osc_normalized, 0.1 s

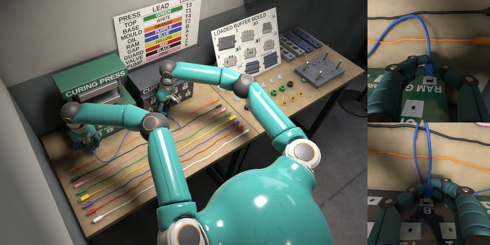R 642 -54 50, 1 7 -100, -17 98 7, 8, tips 0 -14 145, 12 10 146, -12 11 146. L 638 298 49, 6 -8 -100, 6 100 -7, 8, tips 0 15 144, 12 -8 146, -12 -12 146. Base. Camera -78 385 1025, 50 -38 -78, -56 -83 5

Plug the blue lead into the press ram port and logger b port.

[0.012, 0.000, 0.000, 0.000, 0.000, 0.000, 1.00, 0.000, 0.000, 0.000, 0.000, 0.000, 0.000, 0.000, 0.000, 0.000, -0.001, -0.004, 0.003, 0.000, 0.000, 0.000, 1.00, 0.000, 0.000, 0.000, 0.000, 0.000, 0.000, 0.000, 0.000, 0.000, 0.000, 0.000, 0.000]
